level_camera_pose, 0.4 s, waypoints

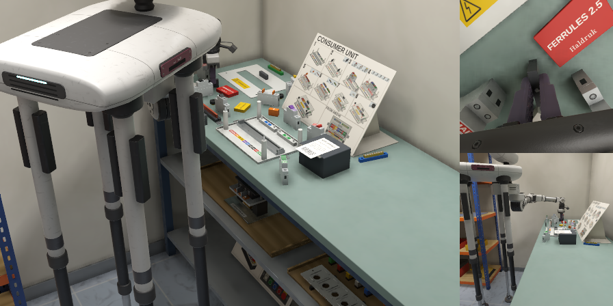R -95 1041 2389, 0 100 1, 13 1 -99, 10. Base. Camera 1077, -1 50 87, 100 3 0
R476760847500600501513501401010 B500500500

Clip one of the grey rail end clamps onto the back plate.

R477750846500600501515501401000
